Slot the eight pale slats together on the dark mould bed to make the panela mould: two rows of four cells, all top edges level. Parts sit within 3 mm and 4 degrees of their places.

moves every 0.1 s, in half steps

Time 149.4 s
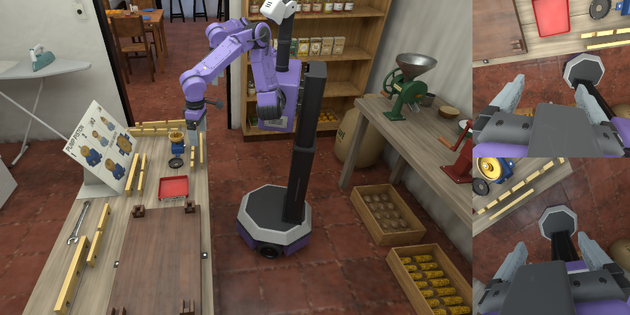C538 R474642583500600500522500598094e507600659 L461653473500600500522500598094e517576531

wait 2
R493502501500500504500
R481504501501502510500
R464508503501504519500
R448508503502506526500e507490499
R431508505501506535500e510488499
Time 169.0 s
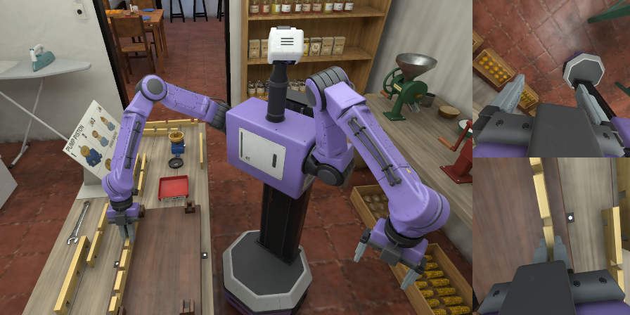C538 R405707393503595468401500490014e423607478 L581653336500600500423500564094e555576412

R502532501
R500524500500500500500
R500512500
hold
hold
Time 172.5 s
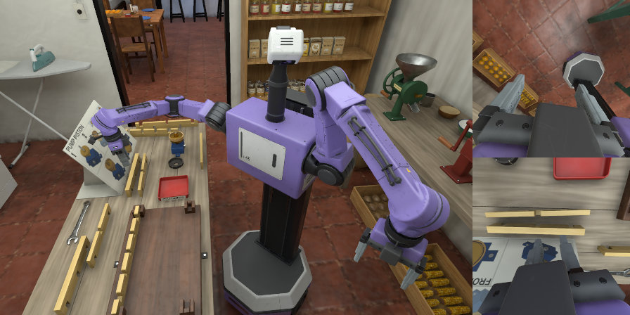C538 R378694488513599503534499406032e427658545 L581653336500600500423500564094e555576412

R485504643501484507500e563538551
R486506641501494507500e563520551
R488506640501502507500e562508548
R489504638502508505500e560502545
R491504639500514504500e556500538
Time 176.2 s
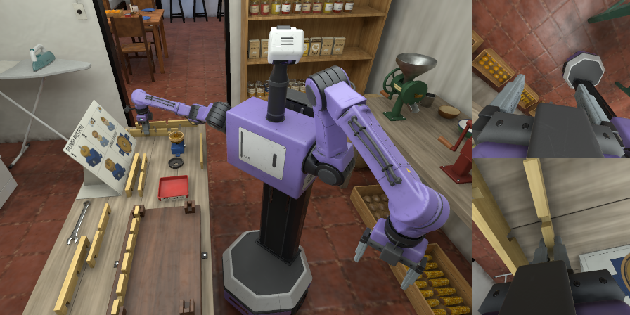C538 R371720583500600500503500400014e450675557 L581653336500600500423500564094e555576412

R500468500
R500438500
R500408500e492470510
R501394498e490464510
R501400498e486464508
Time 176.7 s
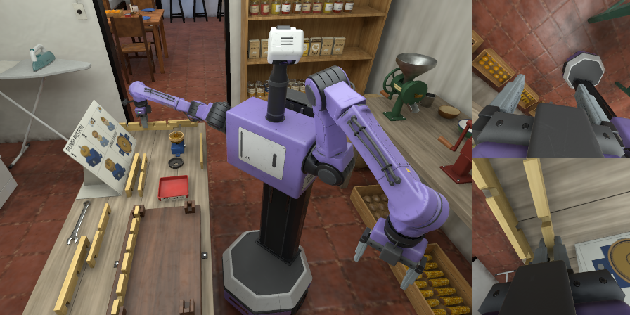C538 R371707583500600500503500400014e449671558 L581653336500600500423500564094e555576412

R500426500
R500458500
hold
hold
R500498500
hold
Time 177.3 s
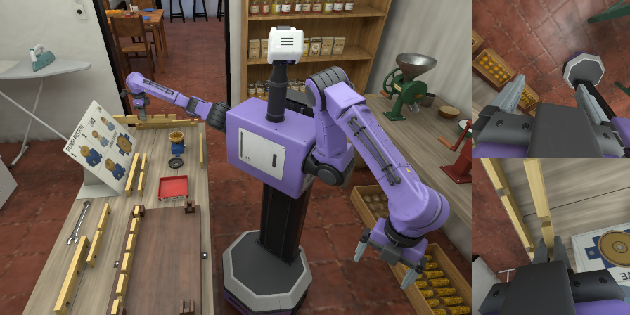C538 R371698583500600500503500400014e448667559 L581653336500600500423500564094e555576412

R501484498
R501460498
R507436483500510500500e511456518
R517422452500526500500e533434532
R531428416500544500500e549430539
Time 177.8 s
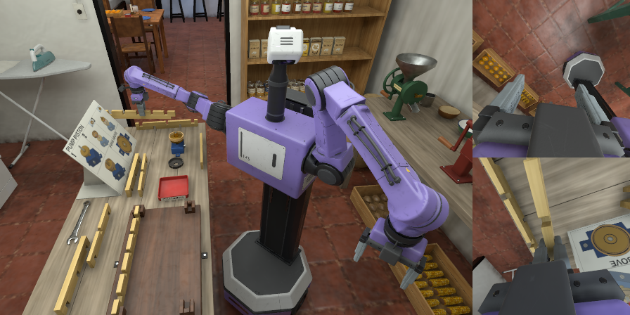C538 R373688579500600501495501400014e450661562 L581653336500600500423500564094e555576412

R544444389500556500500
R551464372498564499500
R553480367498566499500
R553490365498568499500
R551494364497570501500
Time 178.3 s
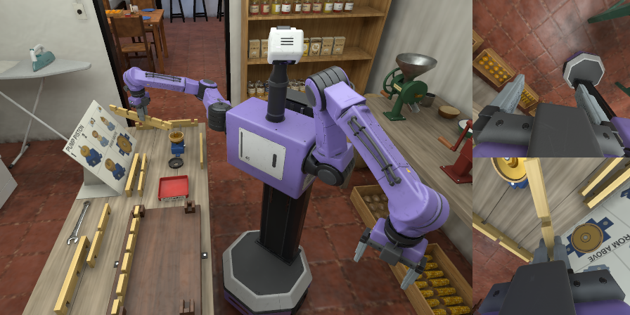C538 R382681552499600502450501413014e461649568 L581653336500600500423500564094e555576412

R551496364498572499500e518458505
R549498363496574500500e506464501
R547502362498574499500e491460495
R545504362498572499500e482454492
R543508361498572499500e468456487
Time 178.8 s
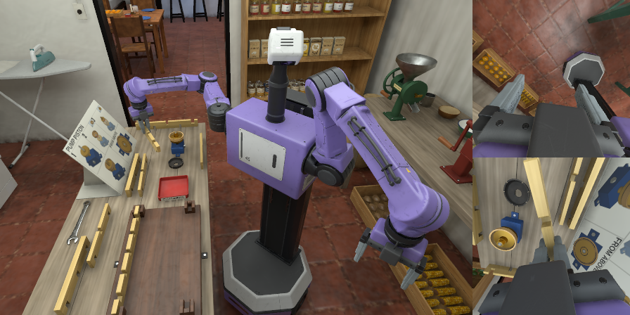C538 R392681523500600501413501452014e462639568 L581653336500600500423500564094e555576412

R541508360497570501500
R541510360497570501500
R540512362498568499500
R540514362498564499500
R539514361498558499500
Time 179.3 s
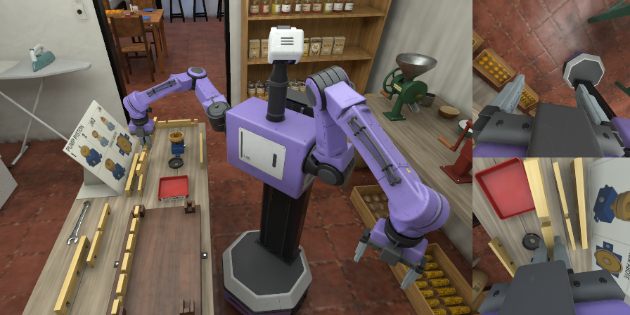C538 R400683497500600501400501496014e451632563 L581653336500600500423500564094e555576412

R541514360499542502500
R543512361499524502500
R546512363497508501500
R549512363498498499500
R551512364498494499500
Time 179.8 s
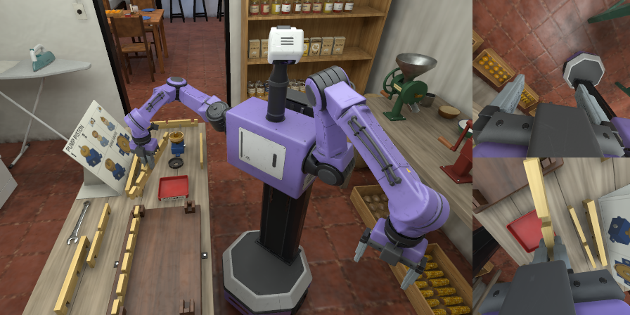C538 R409687468500600501401500514014e429637548 L581653336500600500423500564094e555576412

R551510364499492502500
R553510367497490501500
R558510367497488501500e436556364
R563512370498486499500e451546363
R567512372499486502500e464536356
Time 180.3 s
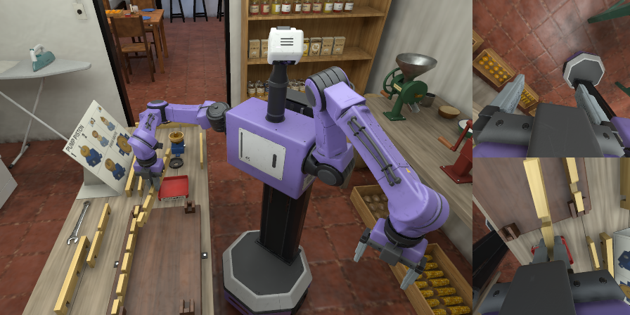C538 R420689439501600501400501507014e412652521 L581653336500600500423500564094e555576412

R571514377499484502500e478532355
R573514378499484502500e490528357
R576516380498486499500e502524361
R578516381498486499500e513524365
R580518382498488499500e525518365
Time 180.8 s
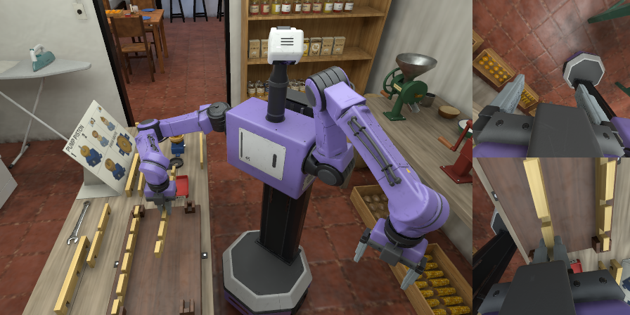C538 R437693411501600501400501495014e410658490 L581654336500600500423500564094e555576412

R580518385497488501500e534518373
R581518387e544514376
R578518393497494501500e551512384
R569516406e550508402
R555512426498496499500e545506424
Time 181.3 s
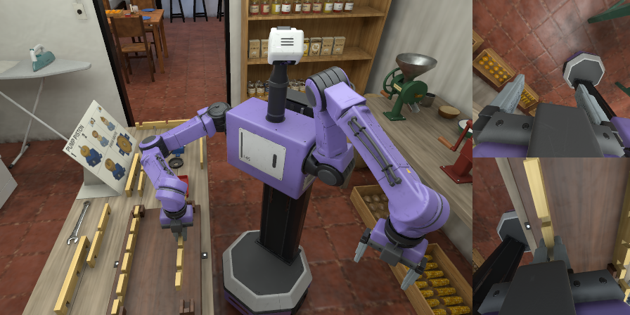C538 R453697388500600501401500490014e419661464 L581654336500600500423500564094e555576412

R536508452e532504451
R518504476e518506476
hold
hold
hold
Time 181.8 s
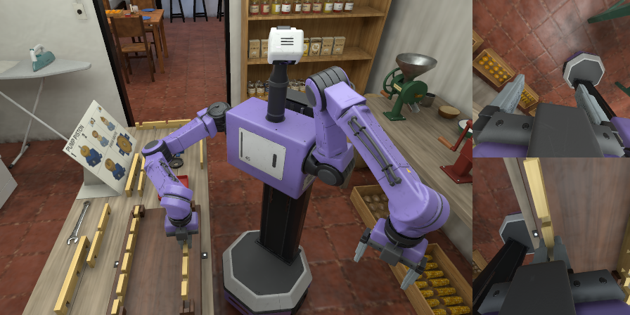C538 R457698383501600500401501489014e423662457 L581653336500600500423500564094e555576412

R500498500
R500510500
R500530500501502503500
R500548500
R500552500e508534507
R500544500
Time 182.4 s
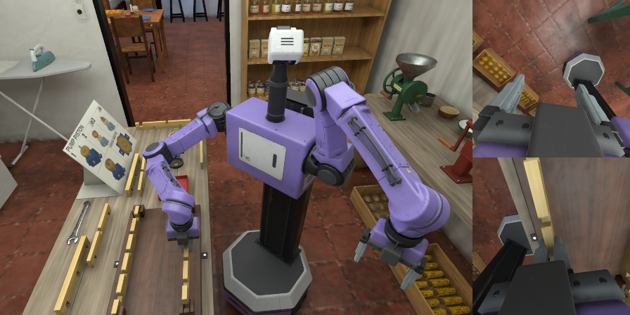C538 R457704383500600501401500490014e424665458 L581653336500600500423500564094e555576412

R500536500
R500530500
R500532500
R499528502
R499518502
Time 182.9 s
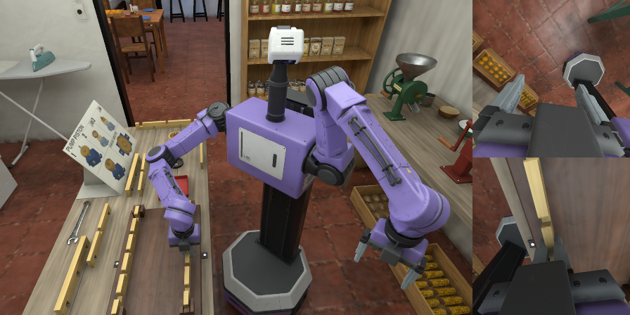C538 R457711383500600501401500490014e425670459 L581654336500600500423500564094e555576412

hold
hold
hold
hold
R500502500500500500518
hold
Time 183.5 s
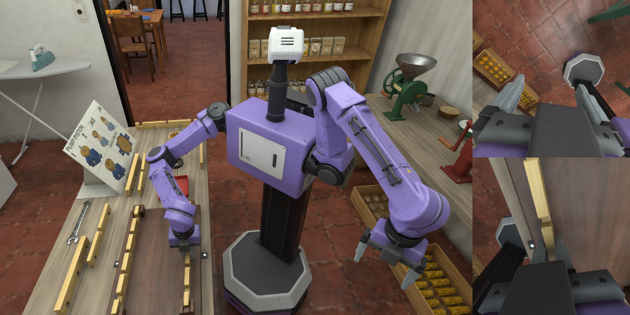C538 R457713383500600500401500489018e425670459 L581653336500600500423500564094e555576412

hold
hold
R500486500e501500498
R500464500
R497436501
R492414502e484442491
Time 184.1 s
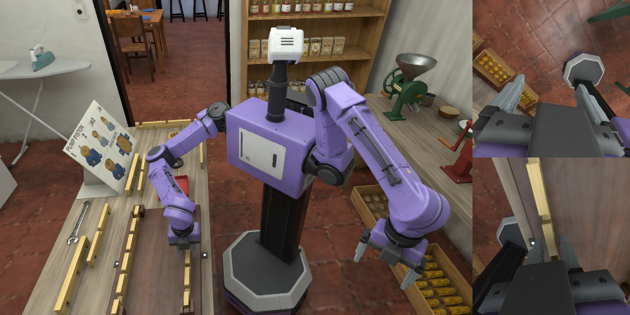C538 R457708383500600500401500490032e424668459 L581654336500600500423500564094e555576412

R468410508e479446504
R434422516e472454521
R401450525500500500503e467476543
R380478531e465488554
R371496534500498500496e471504557
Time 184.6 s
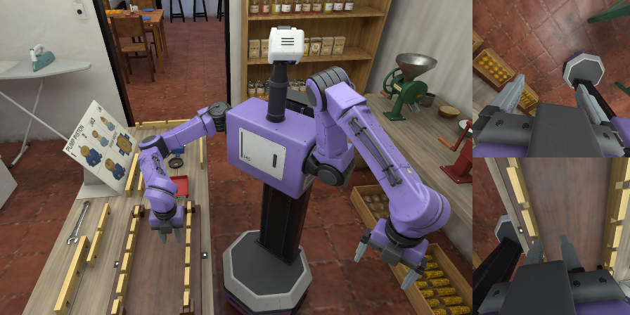C538 R445694386499600500401499489035e418660464 L581654336500600500423500564094e555576412

R367504533e475506553
R368506532e482512549
R370508533e484506541
R370508533e484496541
R367508533
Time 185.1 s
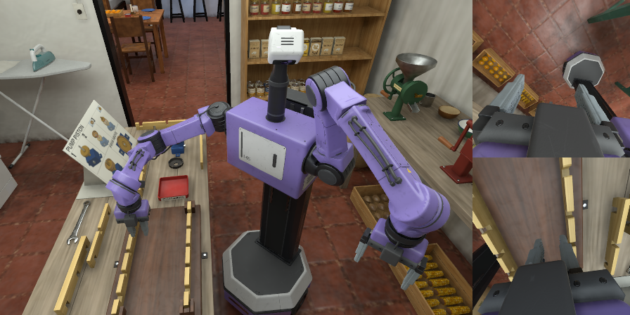C538 R415695393500600500401500489030e414661475 L581654336500600500423500564094e555576412

R367506533
R367506533e494498515
R370506533e495492509
R370508533e496486503
R378518530e498488495
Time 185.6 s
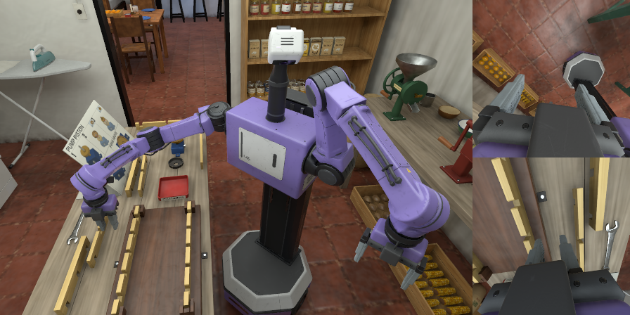C538 R389696400500600500401500489030e412659479 L581653336500600500423500564094e555576412

R389536527
R418552520
R450558511
R479548504
hold
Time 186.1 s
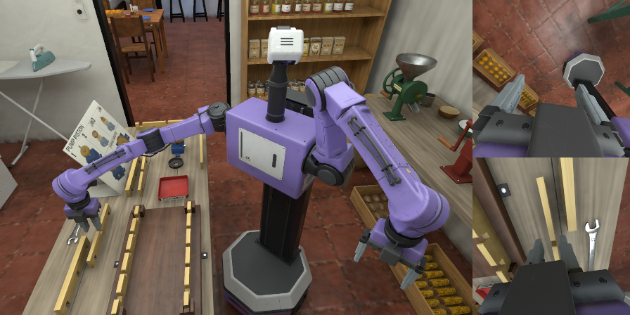C538 R370705405500600500401500489030e413660476 L581653336500600500423500564094e555576412

R500510500
R501502498500500500500
hold
hold
R500500500
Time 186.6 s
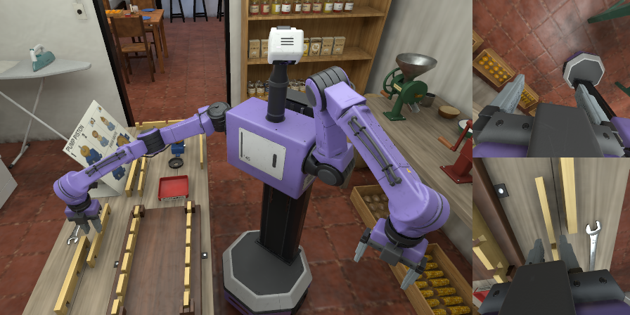C538 R370707405500600500401500489030e413660476 L581653336500600500423500564094e555576412

R500508500
R502524501
R502542501e505522498
R503554499
R501556498
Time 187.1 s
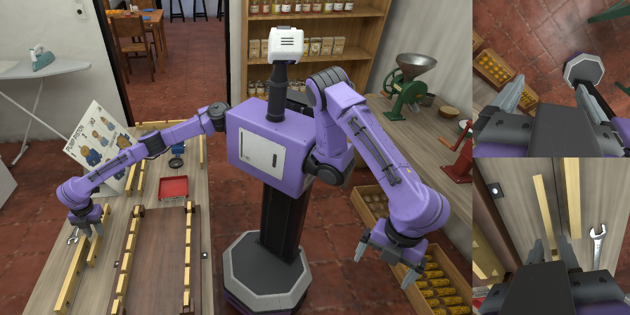C538 R370714405500600500401500489030e414663476 L581653336500600500423500564094e555576412

R501550498500498500500
R500534500
R500518500
R500506500
hold
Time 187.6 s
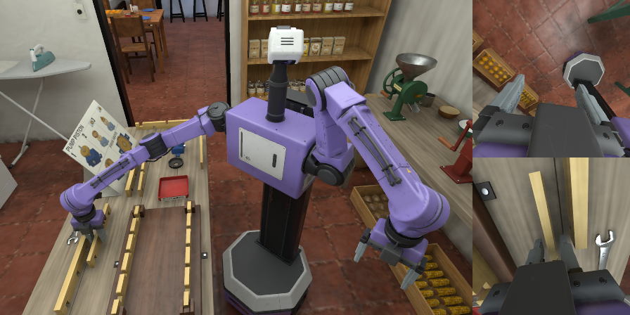C538 R370720405500600500401500488030e415665476 L581653336500600500423500564094e555576412

R500500500500500500470
hold
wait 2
R502488501
R502468501
R499436502e494480503
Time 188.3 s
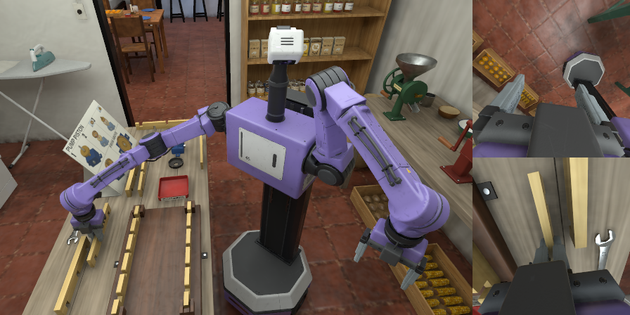C538 R370718405500600500401500488011e415665476 L581654336500600500423500564094e555576412

R500408500e493470501
R500396500e492462498
R500402500e493460496
R500426500e497470494
R500458500
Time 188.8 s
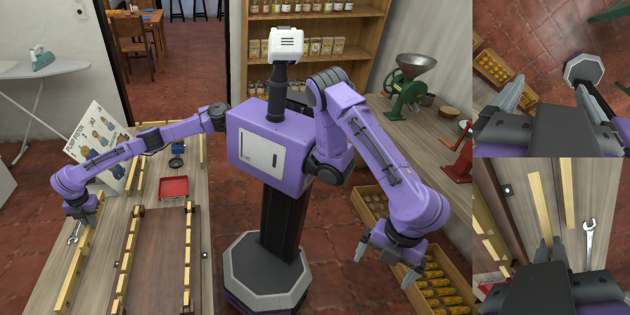C538 R370700405500600500401500488011e413658476 L581653336500600500423500564094e555576412

hold
hold
hold
R520498488500516500500
R540496474500532500500
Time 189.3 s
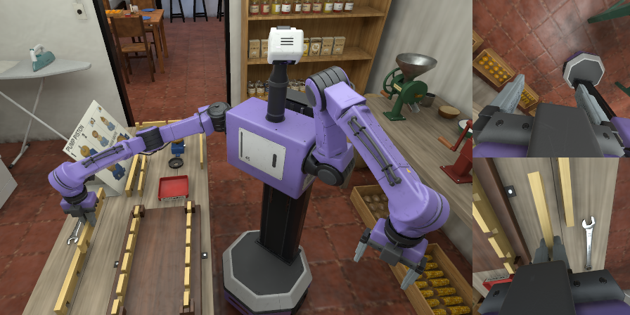C538 R371698404500600500400500492011e413657475 L581653336500600500423500564094e555576412

R564494460502550501500
R575494452502560501500
R581494449500564500500e505494478
R582494447500566500500e510498474
R582496447498566499500
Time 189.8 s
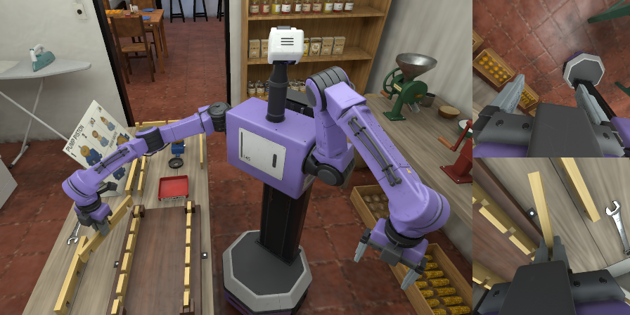C538 R387696394500600501407499536011e414656472 L581654336500600500423500564094e555576412

R582498447500566500500
R582498447500566500500
R582498447500566500500e517490461
R582500447500566500500e520490461
R582502447498566499500e521492459
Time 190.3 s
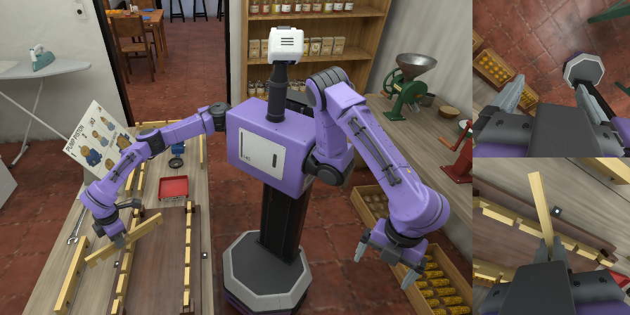C538 R405696382500600501435499576011e417653465 L581653336500600500423500564094e555576412

R582502447498566499500e523486455
R581504449499566497500e526492457
R579502448501566498500
R578506450500562500500
R568504456500550500500
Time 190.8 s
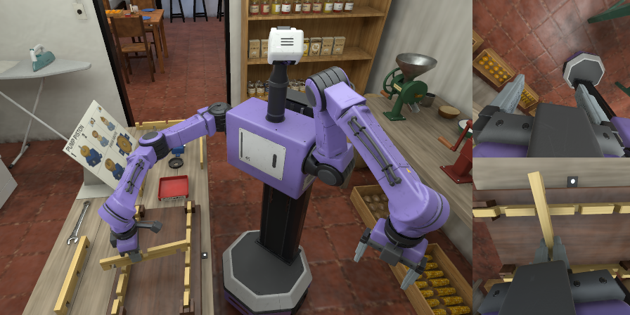C538 R421697371500600501477499597011e423650455 L581653336500600500423500564094e555576412

R553504466500536500500
R531502481498520499500e514502483
R514500492
hold
R500498500
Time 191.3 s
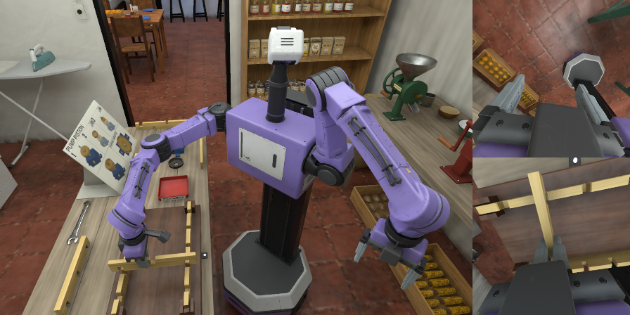C538 R427698367501600500489500599011e426650451 L581653336500600500423500564094e555576412

hold
R500502500
R499520502
R497540501
R497550501499500502500
R497546501
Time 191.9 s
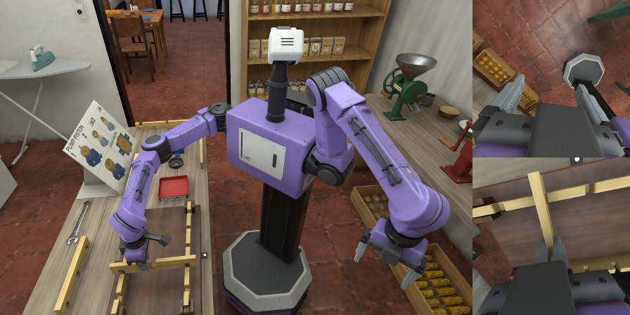C538 R427702367501600500489500599011e426652451 L581653336500600500423500564094e555576412

R500538500
R502534501e503522499
R502534501e503524502
R500534500
R500526500
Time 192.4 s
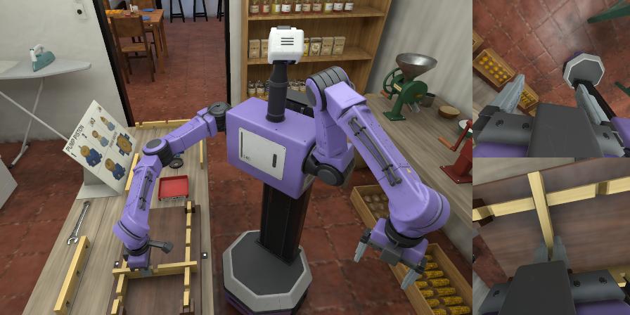C538 R427711367500600500489500599011e426656451 L581653336500600500423500564094e555576412

hold
hold
hold
hold
R500502500500500500519
hold
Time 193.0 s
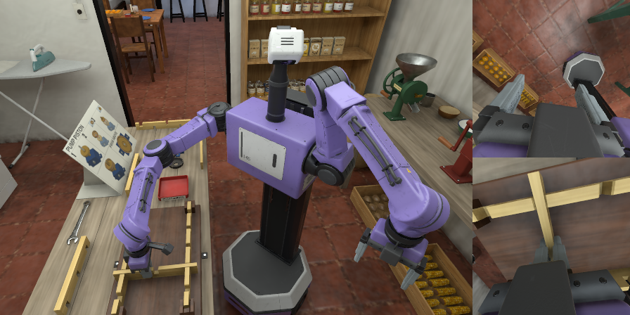C538 R427713367500600500489500599011e427657451 L581654336500600500423500564094e555576412

hold
hold
R499496502
R499476502
R499450502
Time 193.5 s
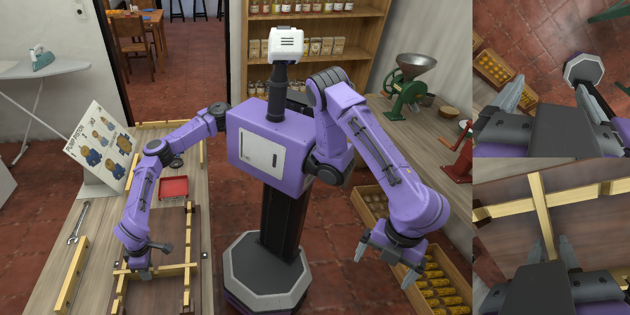C538 R427711367500600500489500599030e426657451 L581653336500600500423500564094e555576412

R498422508500492500500e489464503
R494408519500480500500e482466515
R482416552500468500500
R473434586500460500500
R462462614502456501500e436494602
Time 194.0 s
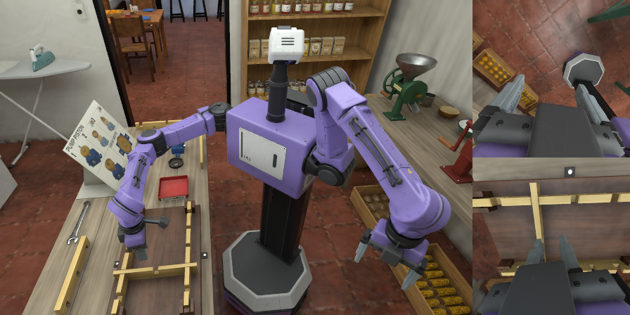C538 R424695377500600499471501596030e420650458 L581654336500600500423500564094e555576412

R458484628503454499500e440506620
R455500633503452499500e450518623
R458504632503452499500e460518624
R458506632503452499500e470514628
R458504632503454499500e481512629
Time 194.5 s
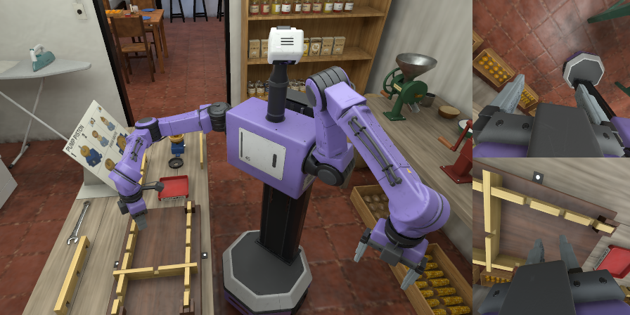C538 R415694404500600499440501580030e410653485 L581654336500600500423500564094e555576412

R457506634503454499500
R457506634503454499500
R457506634503452499500
R458506632503452499500
R458506632503454499500
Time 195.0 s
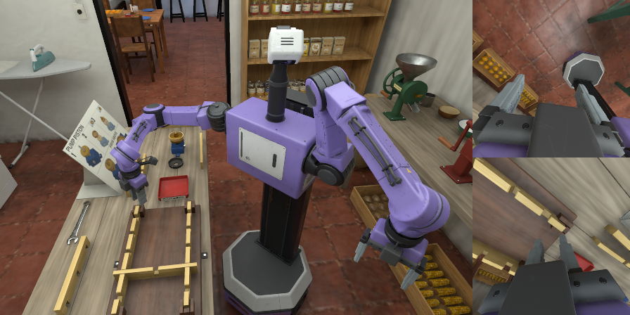C538 R406695432500600499417500555030e410652513 L581653336500600500423500564094e555576412

R458506632503454499500
R458506632502454501500
R458506632502452501500
R457504634502452501500
R458504632503454499500
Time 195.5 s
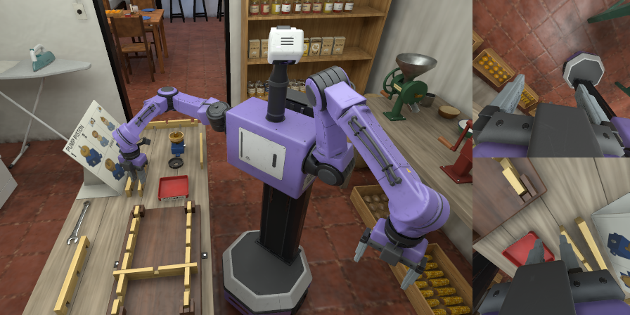C538 R398696457499600500404499527030e421645539 L581653336500600500423500564094e555576412

R458506632501454498500e572452584
R458510628501454498500
R462526618500456500500
R467542601502458501500
R477552570502468501500
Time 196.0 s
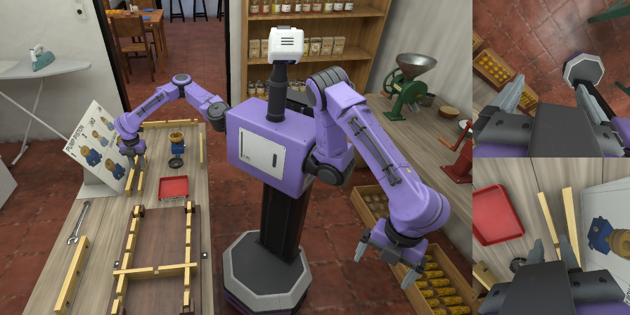C538 R389701485500600500400500492030e435637554 L581653336500600500423500564094e555576412

R487554539502478501500
R496536516500488500500
R500518504
R500504500
hold
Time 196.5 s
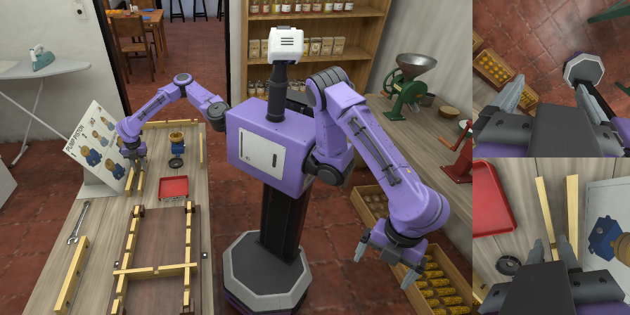C538 R388707489500600500401500484030e437637555 L581653336500600500423500564094e555576412

hold
R500516500
R503534499
R503550499
R500556500502500501500
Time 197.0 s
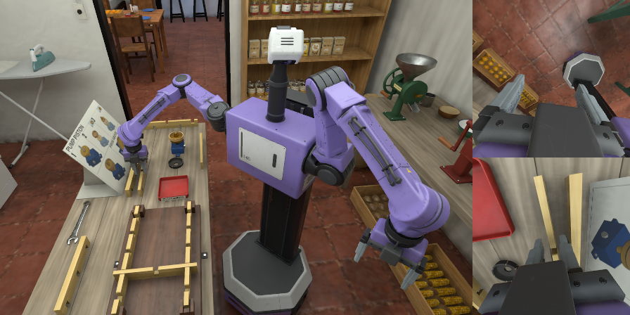C538 R389713489500600500401500484030e436637555 L581653336500600500423500564094e555576412

R500552500
R500544500
R503526499
R502512501
hold
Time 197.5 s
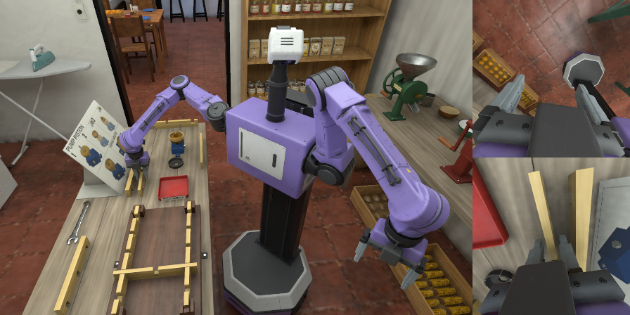C538 R389720489500600501401500484030e435639554 L581653336500600500423500564094e555576412

R500500500500500500470
hold
hold
hold
R500496500
R500478500
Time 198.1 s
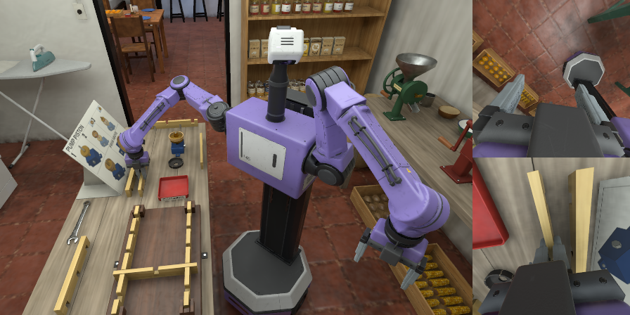C538 R389720489500600501401500484011e435639553 L581653336500600500423500564094e555576412

R500454500
R500422500
R500400500
R500398500e516484511
R500412500
